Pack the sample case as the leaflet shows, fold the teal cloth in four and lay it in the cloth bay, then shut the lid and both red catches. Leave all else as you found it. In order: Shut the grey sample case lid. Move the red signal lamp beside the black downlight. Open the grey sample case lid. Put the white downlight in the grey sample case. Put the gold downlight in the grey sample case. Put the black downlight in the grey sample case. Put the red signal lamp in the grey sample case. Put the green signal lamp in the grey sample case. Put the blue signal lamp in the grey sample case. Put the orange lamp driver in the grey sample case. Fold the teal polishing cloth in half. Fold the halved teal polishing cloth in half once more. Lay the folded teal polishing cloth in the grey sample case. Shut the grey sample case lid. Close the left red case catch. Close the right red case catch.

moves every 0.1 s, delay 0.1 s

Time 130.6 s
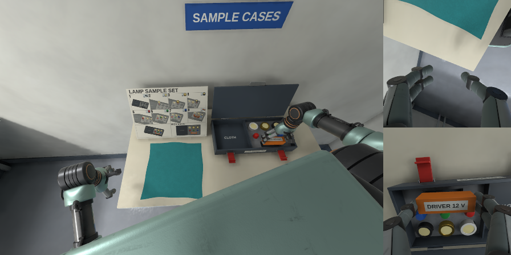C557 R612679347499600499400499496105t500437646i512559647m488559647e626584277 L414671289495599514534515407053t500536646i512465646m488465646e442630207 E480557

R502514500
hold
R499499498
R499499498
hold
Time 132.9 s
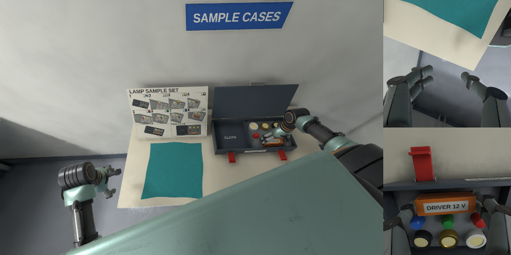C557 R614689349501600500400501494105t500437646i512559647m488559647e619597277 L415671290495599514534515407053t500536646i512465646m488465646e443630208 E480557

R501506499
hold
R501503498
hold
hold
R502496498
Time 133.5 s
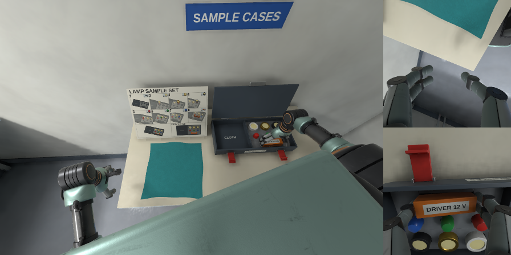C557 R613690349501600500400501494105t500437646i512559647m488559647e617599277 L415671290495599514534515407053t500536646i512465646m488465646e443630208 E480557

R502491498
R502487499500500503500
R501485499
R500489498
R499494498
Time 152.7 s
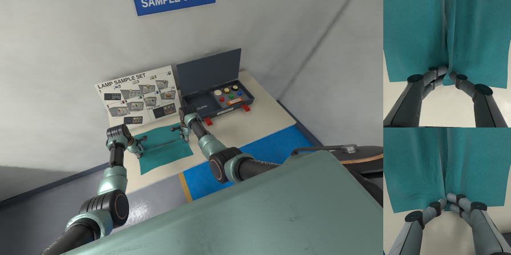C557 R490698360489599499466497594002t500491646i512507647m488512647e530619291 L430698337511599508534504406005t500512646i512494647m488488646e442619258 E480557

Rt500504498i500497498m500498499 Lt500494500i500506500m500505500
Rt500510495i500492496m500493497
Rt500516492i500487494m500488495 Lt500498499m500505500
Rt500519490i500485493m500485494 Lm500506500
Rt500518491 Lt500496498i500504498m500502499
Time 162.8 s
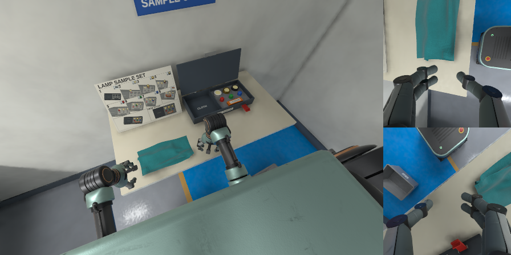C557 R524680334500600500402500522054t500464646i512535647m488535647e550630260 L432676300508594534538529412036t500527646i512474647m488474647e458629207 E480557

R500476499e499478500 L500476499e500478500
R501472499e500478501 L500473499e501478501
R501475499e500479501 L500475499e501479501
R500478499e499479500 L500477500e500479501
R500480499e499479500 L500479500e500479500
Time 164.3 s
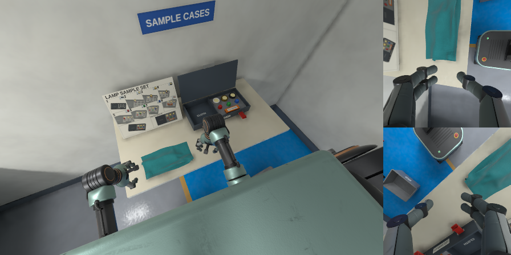C557 R521683334498600498405499532051t500466646i512533647m488533647e549630260 L434682301511594531539525411038t500528646i512473647m488473647e458629209 E480557

R478523497496525506500t500505499i500496499m500496499 L515544509492501492500
R478523496495526506500t500514497i500489498m500489498 L516546509491501491500
R478523495495526507500t500501500i500499500m500499500 L515542508492501492500
R479522496496525507500 L509525504496500495500
R479522496496525506500 L504509500
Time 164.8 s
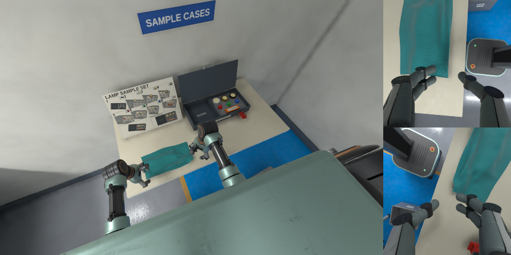C557 R509696332484599493431494572033t500475645i512525646m488525646e546630262 L442705306526595517539506408042t500530646i512471647m488471647e453630221 E480557

R479521495495525506500 L501501498500500500500
R481519495496523506500
R488513497498515504500
hold
R499500499500501501500
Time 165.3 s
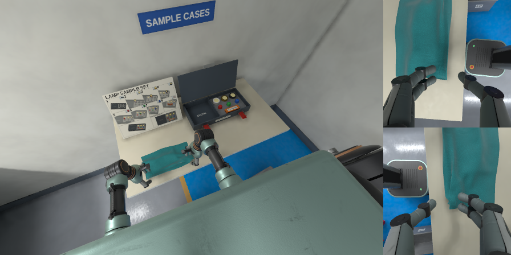C557 R499706331474596494462495592041t500470646i512529647m488529647e544629262 L443706306526595517539505408042t500530646i512471647m488471647e452630223 E480557

hold
hold
R501499499
R501501499500500499500 L501501499
R499510500501500496500 L501511501498500504500
R497520501502500493500 L501520502497500507500
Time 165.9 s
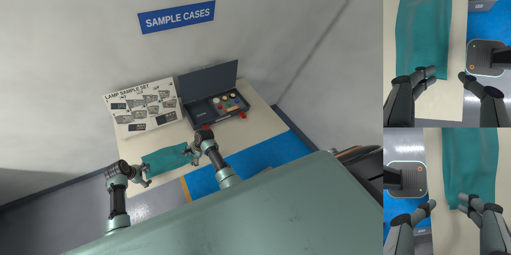C557 R499706330473596494462495592041t500470646i512529647m488529647e544629262 L443706306526595517539505408042t500530646i512471647m488471647e452630223 E480557

R498521501503499494500 L501521502498500506500
R499518500502499496500 L501518501499500504500
R500512499501500498500 L501513500
R500509499501500498500 L501509499500500502500
R500506499 L500506499
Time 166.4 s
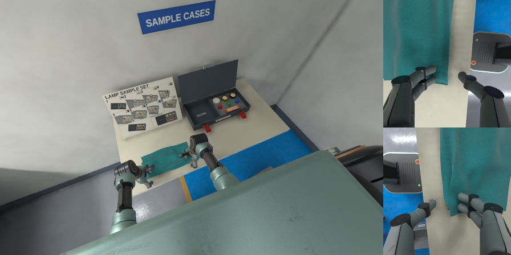C557 R499716331482598497461496592041t500470646i512529647m488529647e540629265 L443716306518597513539505408042t500530646i512471647m488471647e454629228 E480557

R500503499 L500503499
R500502499
Lm500499500
Rm500501501 L500503499499500500500
Rm500502501
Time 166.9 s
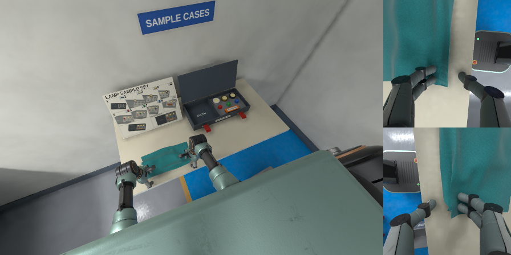C557 R498718332483599498461495592041t500470645i512529647m488528646e539628267 L443717307517598513539506408042t500530646i512471647m488471647e453629229 E480557

hold
Rt500504500i500496500m500497501 Lt500496500i500505500m500503500
Rt500505500i500495500m500496500 Lt500495500i500506500m500504500
Ri500495500m500496500
Rt500505500i500495500m500495500 Lt500495500i500506500m500504501
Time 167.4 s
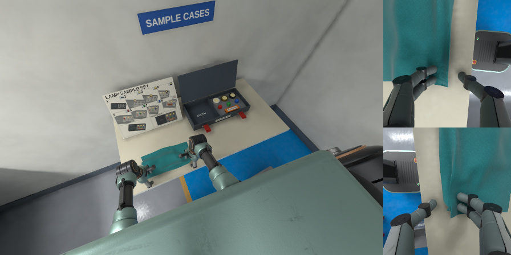C557 R498717332483599498461495592037t500472645i512526647m488527646e539628267 L443717307517598513539505408038t500529646i512474647m488472646e453629230 E480557

Rt500505500i500495500 Lt500495500i500506500m500504501
Rt500505500i500495500m500496500 Lt500495500i500506500m500504501
Rt500505500i500495500m500496500 Lt500495500i500506500m500505500
Rt500505500i500495500 Lt500495500i500506500m500505500
Rt500505500i500495500m500496501 Lt500495500i500506500m500505500
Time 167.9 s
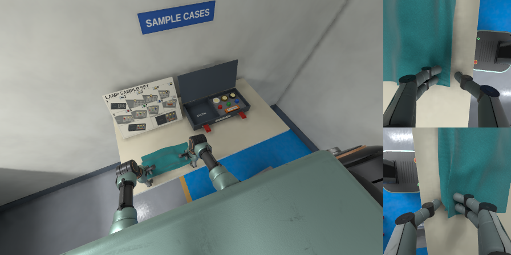C557 R498718332483599498461495592025t500479645i512519647m488522646e539628267 L443717308516598513539506408026t500522646i512482647m488476647e453629230 E480557

Rt500505500i500495500 Lt500495500i500506500m500505500
Rt500505500i500495500m500496501 Lt500495500i500506499
Rt500505500i500495500m500496500 Lt500495500i500506499m500504500
Rt500505500i500495500m500495500 Lt500495500i500506500m500504501
Rt500505500i500495500 Lt500495500i500505500
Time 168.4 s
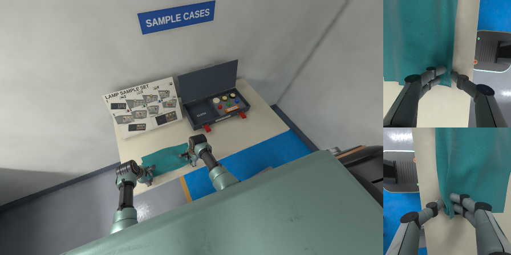C557 R498717332483599498461495592012t500486645i512512647m488518646e539628267 L443717308516598513539506408012t500515646i512490647m488481646e453629229 E480557

Rt500505500i500495500m500496501 Lt500495500i500505500m500504501
Rt500505500i500495500m500497501 Lt500495500i500505500m500504500
Rt500505500i500494500m500497501 Lt500495500i500505500m500505500
Rt500505500i500494500m500496501 Lt500494499m500499500
Rt500506499i500493499m500495500 Lt500493499
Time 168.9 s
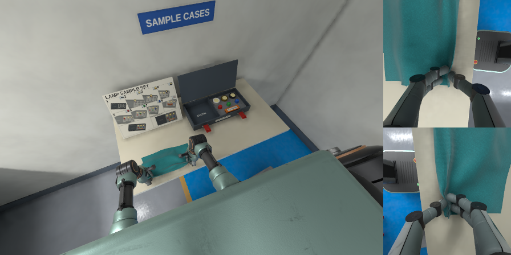C557 R498717332483599498461495592001t500492646i512507647m488514646e539628267 L443717308516598514539506408003t500510646i512495648m488485646e453629229 E480557

Rt500503499i500496498m500499500 Lt500493497i500507497m500504499
Rt500509496i500491496m500495498 Lt500488494i500511494m500509498
Rt500515493i500487494m500491497 Lt500484491i500516492m500513496
Rt500518491i500484493m500488496
Li500515493
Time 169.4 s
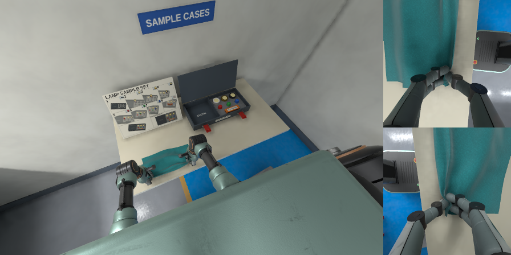C557 R498717332483599498461495592000t500494646i512506648m488510646e539628267 L443718307517598513539506408000t500505645i512496648m488490645e453629229 E480557

Lt500487493
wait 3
L500501497
R502499497 L500499497500500499500
R502496498499500501500 L500495498
R500491499 L499490499500500499500
R499485501500500502500 L500485501501500498500t500491496i500511495m500503500
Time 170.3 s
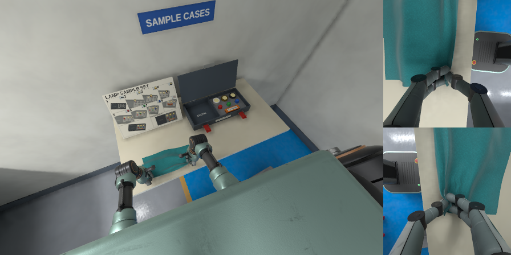C557 R499716331482598497461496592000t500494646i512506648m488508646e540628266 L443716307518598513539505408000t500505645i512497648m488491644e454629228 E480557

R498482501499500502500 L500482502501500498500t500495498i500508497m500500501
R498481502499500502500 L500482503501500498500
R498487502 L500488502
Li500509496
L500498499t500494497m500502499
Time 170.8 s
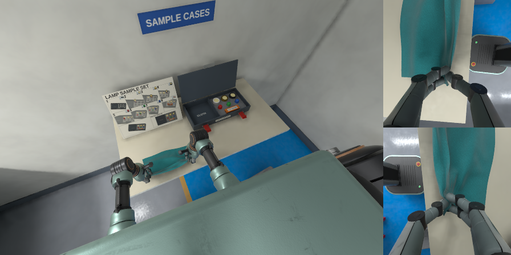C557 R498709332480598496461495592000t500494646i512506648m488508646e540629264 L443709308520597514539505408000t500505645i512497648m488490646e454629227 E480557

R501499499
hold
hold
hold
R499488501500501502500 L500488501500500499500
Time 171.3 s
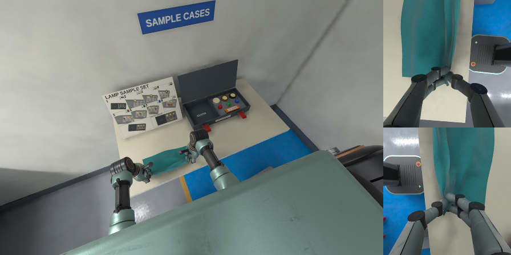C557 R498709332480598496461495592000t500494646i512506648m488508646e540629264 L443709308521597514539505408000t500505645i512497648m488490645e454629227 E480557

R498476503500501503500 L499476503500500498500
R498469504499501504500 L498469505500500497500
R498467505499501504500 L497468505500500496500
R496466509500501504500 L495466509501499497500
R494467513500501503500 L494467513
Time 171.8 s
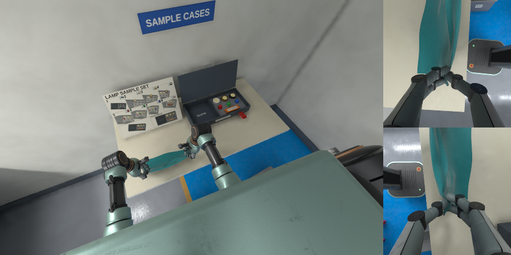C557 R496695335474596496463494593000t500494646i512506648m488508646e541629263 L442696310525596514539504408000t500505645i512497648m488490645e453629227 E480557

R492468519501500503500 L492468519502499500500
R490471523502500503500 L490471523503499501500
R489474527502501502500 L488473528503499502500
R487478530503501502500 L487478530503499503500
R485485533504501501500 L486486533503499504500
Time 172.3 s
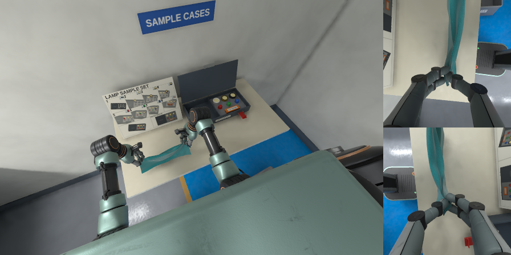C557 R491680347469595499465489593000t500494646i512506648m488508646e538627272 L436680323523595519541508409000t500505645i512497648m488490645e450628235 E480557

R485492534506502501500 L485492534504499505500
R484496535506502501500 L485496535504499505500
R484498535506502501500 L484498535504498506500
R485499535506502501500 L484499535504498506500t500493497
R485500534506501500500 L485499534504499506500t500492496i500510495m500503499
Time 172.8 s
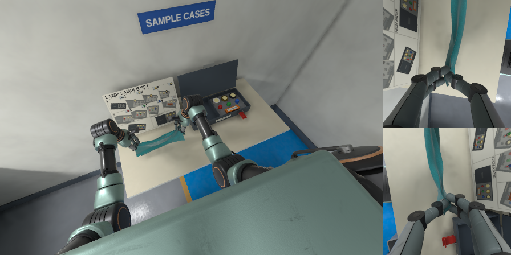C557 R482677366468594509468480592000t500494646i512506648m488508646e533622286 L428677342514596525542518411000t500505645i512497648m488490645e445623249 E480557

R486500532506501500500 L487500532504499505500t500490495i500512494m500504498
R487500528505501501500i500484492 L488501528504499505500t500489495i500513494m500505498
R489501524505501501500 L489502524504499505500t500487493i500514493m500506497
R491501520504501500500 L491501521503499504500t500486493i500515493m500507497
R495501512503501500500 L495501512t500490496i500512495m500504499
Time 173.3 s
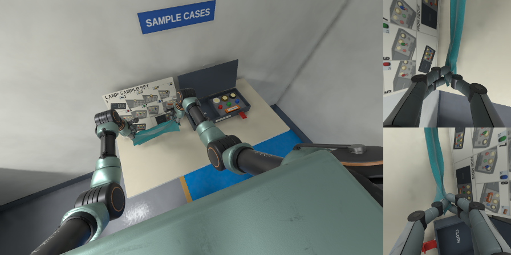C558 R475678382467593518469472591000t500494646i512506648m488508646e529613299 L421678358505595531541527413000t500505645i512497648m488491645e440616261 E480557

R498499505 L498499504501500501500t500494498i500509496m500501500
L500499499
R501498498
hold
hold
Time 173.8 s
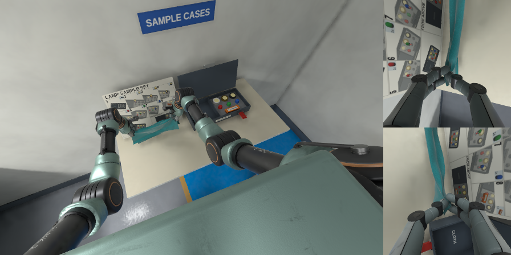C557 R474678385467592520470470591000t500494646i512506648m488508646e528611302 L420679360503595532541528413000t500504645i512497648m488490646e439614265 E480557

hold
hold
hold
hold
hold
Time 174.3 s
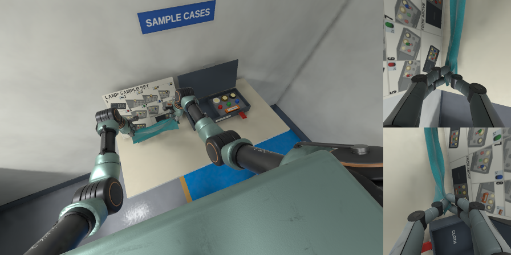C558 R474679385467592520470470591000t500494646i512506648m488508646e528611302 L420679360503595532541528413000t500504645i512497648m488490646e439614264 E480557

hold
hold
R503508492 L505506488500500499500
R507517484 L509513477501500498500
R510520477 L513515470502500497500t500493497m500503499
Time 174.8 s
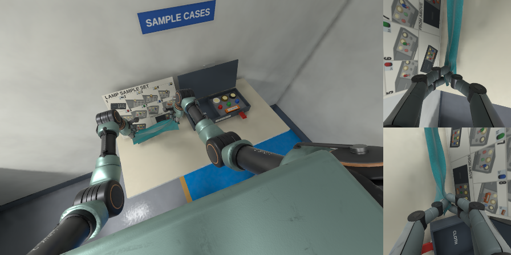C558 R475681382468593519470470591000t500494646i512506648m488508646e528612301 L421681357504595532542528413000t500504645i512497648m488490646e439615263 E480557

R511517475 L514512468503499497500m500502499
R511514474501500501500 L514511467504499497500
R512512473502501502500 L514510468504500497500
R512510472502501503500 L513510468504500498500
R512509471502501503500 L514510468504499497500
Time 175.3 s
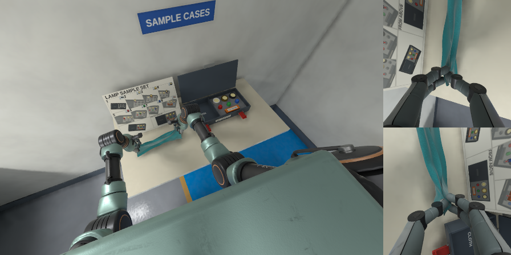C557 R481690370466591522471468590000t500494646i512506648m488508646e533621288 L428687341509592538544531416000t500504645i512497648m488490646e446625245 E480557

R513508472502501502500 L514510467504499497500
R513508471502500502500 L513508469504499497500
R513509471502500503500 L508505480
R512509472
R507505484501501501500 L500500500
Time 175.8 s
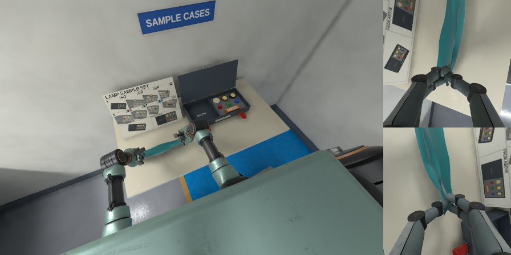C557 R487695355462589525474463589000t500494646i512506648m488508646e539628270 L434692328512589544546534418000t500505645i512497648m488490646e453629228 E480557

R502501495
hold
hold
hold
hold
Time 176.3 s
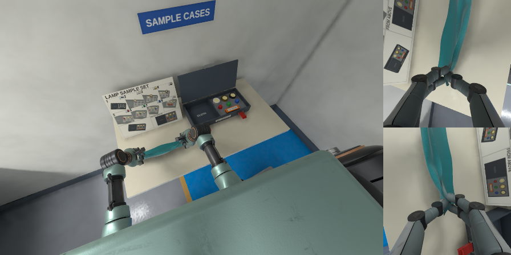C557 R488696352462589526474463589000t500494646i512506648m488509646e541629265 L434692328512589544546534418000t500505645i512497648m488490646e453629228 E480557

hold
R503502494 L503502494501500501500
R505506488502500499500 L506506488501500502500
R508511482503500499500 L508512482502499501500
R509515477504501500500 L510517478504499501500
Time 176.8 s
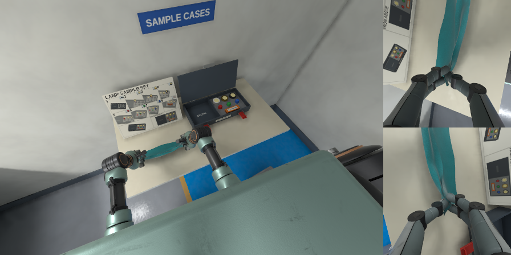C557 R490698349462588527474462589000t500494646i512506648m488509646e541629262 L435694325511589544546535418000t500505645i512497648m488490646e454629225 E480557

R510519476504501501500 L510522476504499500500
R510521475504501501500 L511525475504499500500
R511522476504501501500 L510526476504499501500
R510521477504501501500 L510525477504498501500
R509518479503501500500 L510523478503498501500
